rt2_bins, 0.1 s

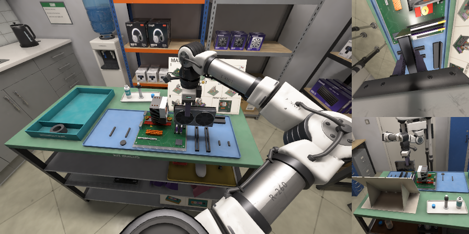R 669 -150 170, 0 -1 -100, 96 -29 0, 25. Base. Head -11 43. Camera 251 -16 539, 72 -14 -68, -20 -98 0

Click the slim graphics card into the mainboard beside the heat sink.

0 122 151 126 128 128 128 221 128 128 128 128 128
